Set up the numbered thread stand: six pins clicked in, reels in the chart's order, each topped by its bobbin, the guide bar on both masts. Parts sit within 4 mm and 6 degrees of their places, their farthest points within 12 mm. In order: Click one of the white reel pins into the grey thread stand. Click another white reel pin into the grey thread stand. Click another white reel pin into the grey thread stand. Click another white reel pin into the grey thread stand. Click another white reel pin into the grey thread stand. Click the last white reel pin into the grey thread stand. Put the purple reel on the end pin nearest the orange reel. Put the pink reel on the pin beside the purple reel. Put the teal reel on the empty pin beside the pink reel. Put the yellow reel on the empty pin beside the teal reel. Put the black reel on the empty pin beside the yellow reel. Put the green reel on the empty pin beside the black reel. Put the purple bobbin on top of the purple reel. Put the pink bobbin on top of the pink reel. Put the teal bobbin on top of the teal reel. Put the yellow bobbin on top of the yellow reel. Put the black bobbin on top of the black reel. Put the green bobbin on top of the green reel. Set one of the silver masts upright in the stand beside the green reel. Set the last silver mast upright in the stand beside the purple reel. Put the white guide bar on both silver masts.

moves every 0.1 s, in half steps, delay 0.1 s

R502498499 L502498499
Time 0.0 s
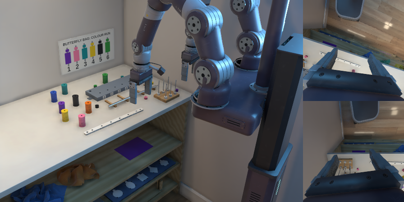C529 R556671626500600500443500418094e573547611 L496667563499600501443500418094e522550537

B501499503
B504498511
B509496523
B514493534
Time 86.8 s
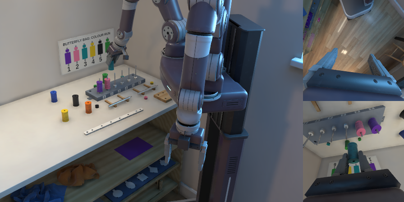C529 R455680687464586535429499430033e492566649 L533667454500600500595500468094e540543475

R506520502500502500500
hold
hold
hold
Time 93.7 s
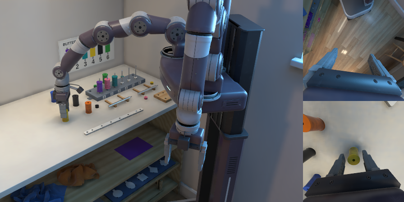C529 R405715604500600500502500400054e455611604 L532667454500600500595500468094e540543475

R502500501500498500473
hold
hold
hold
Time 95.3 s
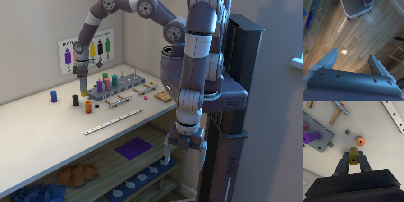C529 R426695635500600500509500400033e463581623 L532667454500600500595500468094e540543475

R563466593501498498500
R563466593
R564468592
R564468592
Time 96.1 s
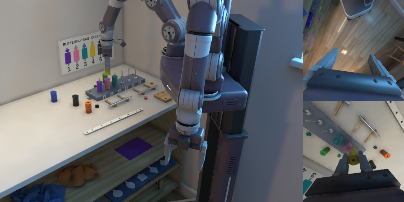C529 R452681673500600499510499401033e482567647 L532667454500600500595500468094e540543475

R561476589503480500500
R560494587503494500500
R555512580501512498500
R535528553501514498500
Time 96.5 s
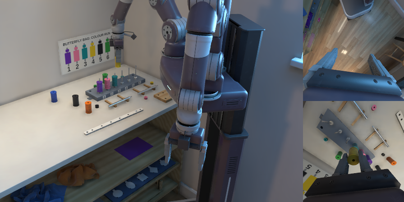C529 R464678691500600500516500401033e491566656 L533667454500600500595500468094e540543475

R515534523
R504522505
hold
R501498498
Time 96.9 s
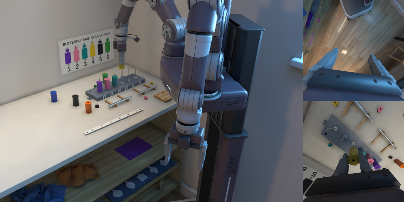C529 R467684697501600500511500401033e493572662 L532667455500600500595500468094e540543475

hold
hold
hold
R503508500
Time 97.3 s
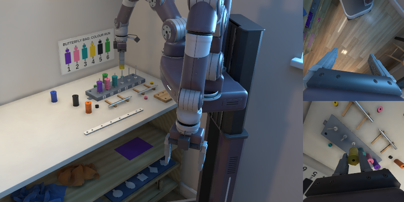C529 R468684696500600500511500401033e493572662 L533667454500600500595500468094e540543475

R504518501
R503526500
R501530498
R501546498
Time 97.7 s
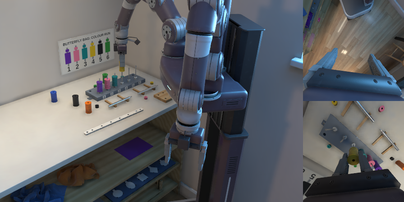C529 R468688697501600500511500401033e492575663 L533667454500600500595500468094e540543475

R501564498
R502570501
R502562501
R501544498
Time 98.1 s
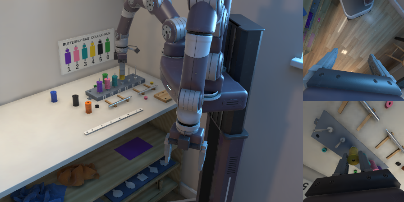C529 R468702697501600500511500401033e490585665 L532667454500600500595500468094e540543475

R501526498
R501510498
hold
hold
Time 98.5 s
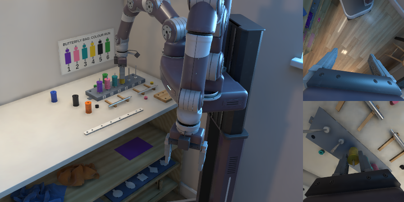C529 R468707697500600500511500401033e489590667 L533667454500600500595500468094e540543475

hold
R500500500
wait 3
R500498500
hold
hold
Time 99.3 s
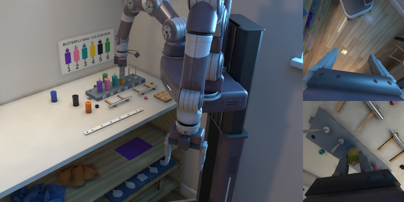C529 R468707697501600500511500401033e489590666 L533667454500600500595500468094e540543475

hold
R501498498500500500510
R501498498500500500509
hold
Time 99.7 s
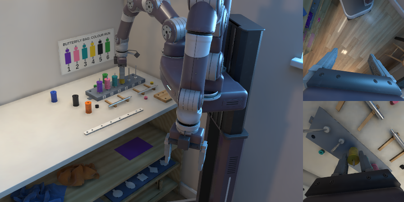C529 R468707697501600500511500401043e489590666 L532667454500600500595500468094e540543475

hold
R501494498
R501482498
R502462497
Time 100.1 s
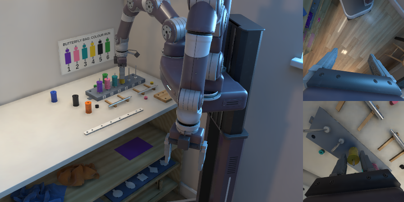C529 R468706697501600500511500401042e489590666 L532667454500600500595500468094e540543475

R498430493500498500500
R486414485500498500512
R461432462500504500500
R441464439499512502500
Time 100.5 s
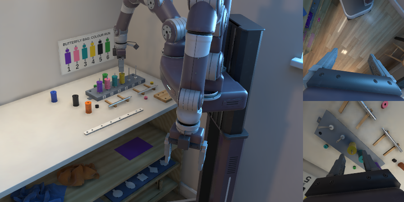C529 R466692695500600501512501401054e490579663 L533667454500600500595500468094e540543475

R425490427497516500500
R419504421498516499500
R416510418500516500500
R418512420499516502500
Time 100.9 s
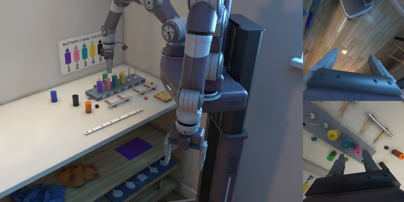C529 R450690679501600501501501400054e482576654 L532667454500600500595500468094e540543475

R418510420499514502500
R418510420499514502500
R418510420499516502500
R422512420499520502500
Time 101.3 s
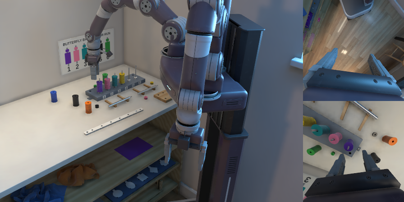C529 R432693662501600501490501401054e471580642 L532667454500600500595500468094e540543475

R429514428499528502500
R437518437499530502500
R441528442499518502500
R446538448499504502500
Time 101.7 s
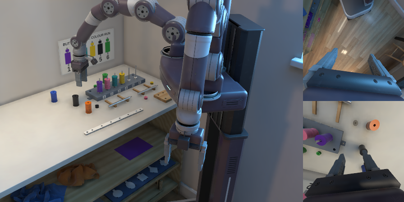C529 R417696648501600501471501404054e463588632 L532667454500600500595500468094e540543475

R464542464499498502500
R483536483
R495520494499498502500
hold
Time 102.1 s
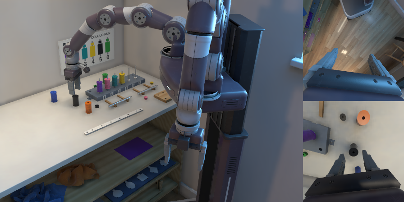C529 R410704642501600500472500404054e459599628 L532667454500600500595500468094e540543475

R503500500
hold
hold
R502500501
R502510501
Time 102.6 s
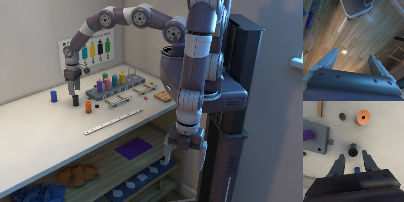C529 R410705642501600500472500404054e459600628 L532667454500600500595500468094e540543475

R503522502500500503500
R503536502
R502542501
R502536501500500500500
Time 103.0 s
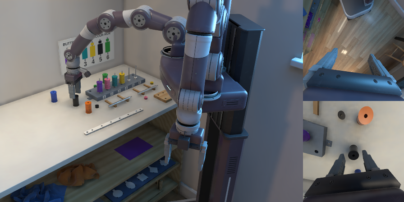C529 R410711642500600500472500404054e458604628 L532667454500600500595500468094e540543475

R502524501
R500510500
hold
hold
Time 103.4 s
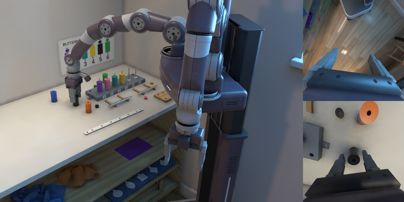C529 R410716642500600500472500404054e458610628 L532667454500600500595500468094e540543475

R503498500500500500473
hold
hold
hold
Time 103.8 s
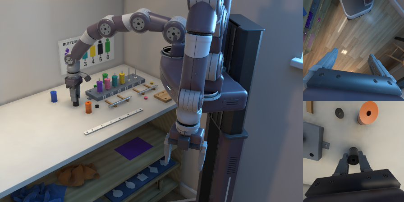C529 R410716642500600500472500404032e458610628 L532667454500600500595500468094e540543475

R502494501
R502480501500500500492
R500462500
R503434500
R506408502
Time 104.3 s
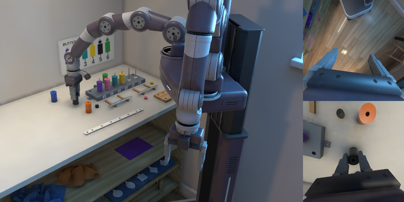C529 R410712642500600500472500404032e458606628 L532667454500600500595500468094e540543475

R516398512500504500500
R531406525
R552430548498494499500
R567452564500484497500
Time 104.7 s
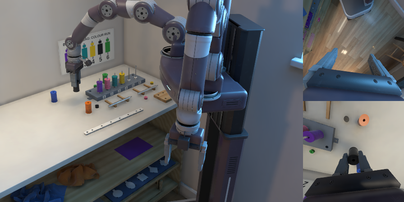C529 R413693645499600500471500404032e462587629 L532667454500600500595500468094e540543475

R577470574500482497500
R582478578501486498500
R582480578501488498500
R583480576501490498500
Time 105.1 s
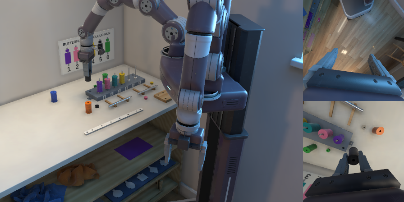C529 R428685659499600500481499402032e470576638 L532667454500600500595500468094e540543475

R583480576501492498500
R585480577501492498500
R582480578501492498500
R582480578501492498500
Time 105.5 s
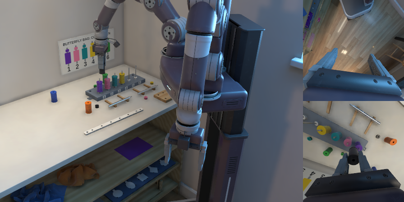C529 R445681675499600500488500401032e480570648 L532667454500600500595500468094e540543475

R583480576501492498500
R583482576501490498500
R578486570501482498500
R571492565501478498500
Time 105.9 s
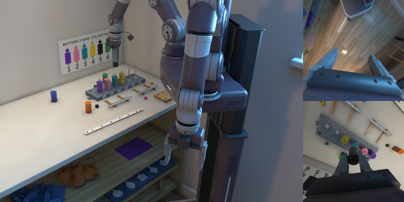C529 R462677691499600500494500400032e491567656 L532667454500600500595500468094e540543475

R567508564501490498500
R565526560501506498500
R543538539501508498500
R518538516501504498500
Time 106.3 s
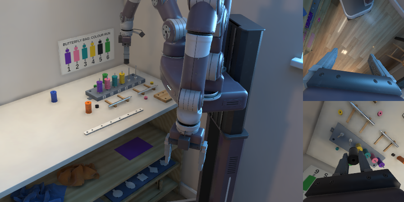C529 R476679704500600500501500400032e499570664 L533667454500600500595500468094e540543475

R504522501
hold
R500498497
hold
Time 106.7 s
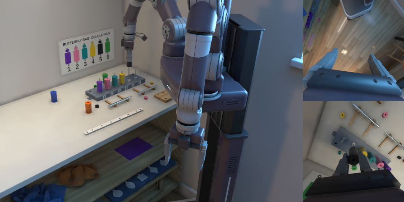C529 R478684707501600500499500400032e500574667 L532667454500600500595500468094e540543475

hold
hold
R501498498
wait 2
R500508497
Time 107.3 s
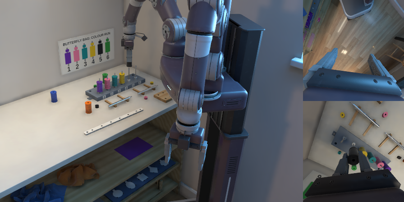C529 R478684706500600500499500400032e500574667 L533667454500600500595500468094e540543475

R500518497
R500524497
R500530500
R501548498
